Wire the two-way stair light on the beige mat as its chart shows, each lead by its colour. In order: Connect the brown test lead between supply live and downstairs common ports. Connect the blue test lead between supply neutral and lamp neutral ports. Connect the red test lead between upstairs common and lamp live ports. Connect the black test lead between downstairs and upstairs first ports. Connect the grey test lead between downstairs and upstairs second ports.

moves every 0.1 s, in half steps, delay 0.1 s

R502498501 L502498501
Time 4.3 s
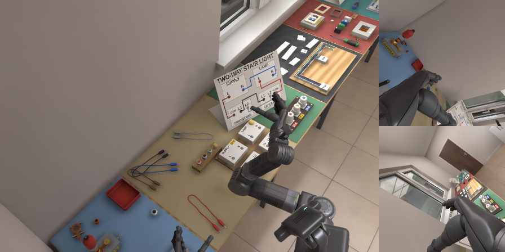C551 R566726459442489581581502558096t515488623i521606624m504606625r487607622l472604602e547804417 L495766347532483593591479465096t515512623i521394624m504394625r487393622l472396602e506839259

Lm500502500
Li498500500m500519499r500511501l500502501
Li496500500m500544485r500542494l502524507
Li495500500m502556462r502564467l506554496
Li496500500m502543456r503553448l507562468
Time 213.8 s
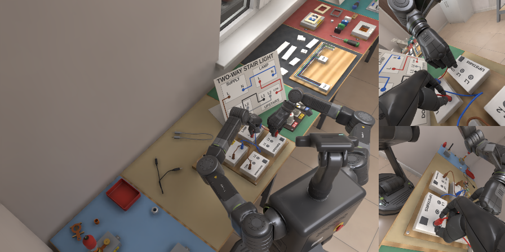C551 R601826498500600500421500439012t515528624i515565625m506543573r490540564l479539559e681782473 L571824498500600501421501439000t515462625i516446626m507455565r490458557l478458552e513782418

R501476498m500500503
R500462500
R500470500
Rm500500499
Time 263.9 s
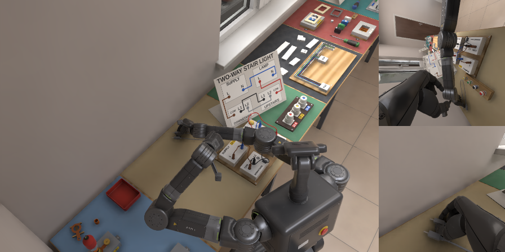C551 R476841515444582505508500600004t516533624i516560625m506544574r490541566l479540559e578798466 L511775443463577552418500442015t515475624i516432625m507456574r490460566l479461559e463790377

Rt499503500i500498500
Rt500506498i501495498m500500499r500500499
Rt500512496i502489496m500500497r500500497l500500498
Rt501518493i503484493
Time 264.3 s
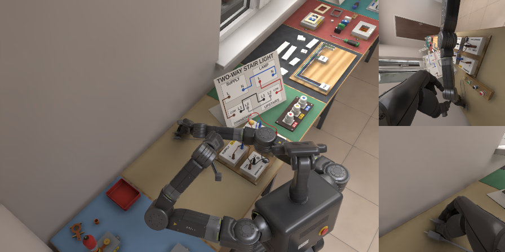C551 R476841515443582505508500600002t516535625i516558625m506544574r490541566l479540559e578798466 L511775443463577552418500442015t515475624i516432625m507456574r490460566l479461559e463790377

R504492499m500500497r500500497l501500497
R504466499t500518494i503484494m500500497r500500497
R503436497505496497500t500516494m500500497l501501498
R500410492517484492500t500511497i501490497m500500497r500500497l500500498
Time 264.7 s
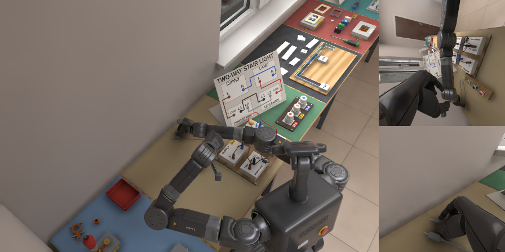C551 R476838515444583505508500600000t516537624i517558625m506544570r490541562l479540556e578797466 L511775444463577552418500442015t515475624i516432625m507456574r490460566l479461559e463790377

R500404485527470485500t500506498i500493498m500500497l500500498e514448515
R499410483537460480500t501506498m500500497r500500497l500500498e520448516
R499422483542456477500t501507498m500500497l500501498
R498434485542454477500m500500497r500501498l500501498
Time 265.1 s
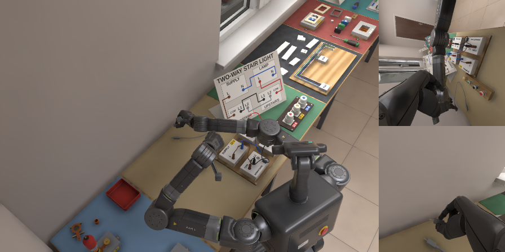C551 R476821513451587511487481597001t515536624i516558625m506544567r490541559l479540554e581788469 L511775443463577552418500442015t515475624i516432625m507456574r490460566l479461559e463790377

R498436485544454478500
R498440485544454478500
R499442483544454478500m500501499r500501499l500501499
R501446484543454475500e514482510
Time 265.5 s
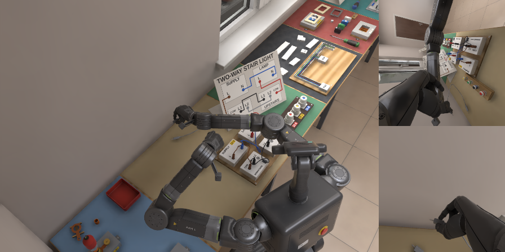C551 R475810511460589523454459579001t515536624i516558625m506544564r490541558l478541552e585781472 L511775444463577552418500442015t515475624i516432625m507456574r490460566l479461559e463790377

R501446484542454477500e514482510
R500448485542454477500e515476506
R500448485544454478500
R501450484544454478500
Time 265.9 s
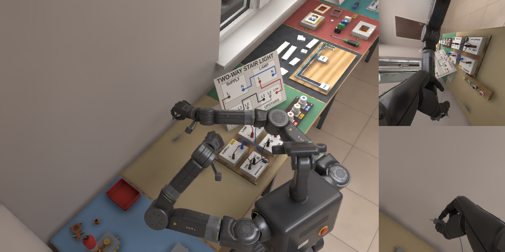C551 R475800509465586537427450547001t516536624i516558625m507545564r490542557l478542551e589776474 L511775444463577552418500442015t515475624i516432625m507456574r490460566l479461559e463790377

R501450482544454478500
R503448484545454476500
R503448484545454476500
R503448484542454477500
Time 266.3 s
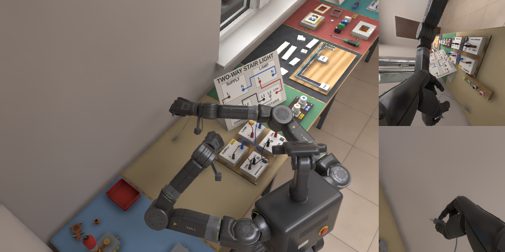C551 R474790506465579551411456507001t516536624i516558625m507545564r490542557l478542551e591770475 L511775444463577552418500442015t515475624i516432625m507456574r490460566l479461559e463790377

R503444484542454477500
R503442484544454478500t502509497i502491497r499501499
R501438482545454476500t502511496i502490496e487482480 L499502504
R502436480545454476500t502513496i502488496m500500499 L490514520
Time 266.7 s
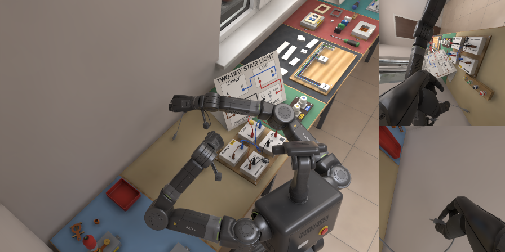C551 R474779503459568560409473468001t516536624i516558625m507545564r490543557l478542551e592766473 L511775444463577552418500442015t515475624i516432625m507456574r490460566l479461559e463790377

R502432480542456477500 L475532541502498501500
R501440482532464482500t501508497i501492497 L462552566
R501452488524476488500t500508497i501491497 L450566583501498502500
R504472493512488493500t500507498i501492498 L445572592503498503500
